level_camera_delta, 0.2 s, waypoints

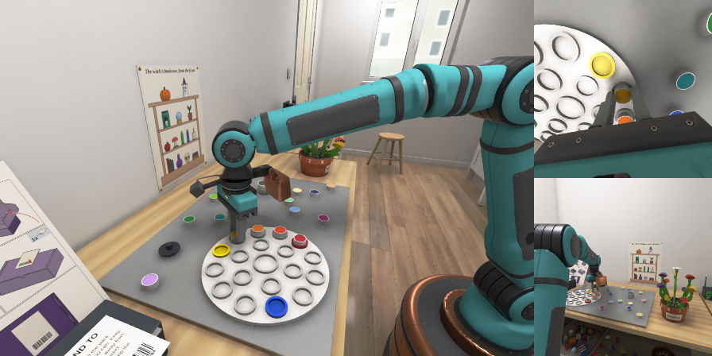R -65 375 493, -1 100 0, -56 -1 83, 28. Camera 417, 1 42 91, 100 -2 0

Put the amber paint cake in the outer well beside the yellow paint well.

R500502500500500499472
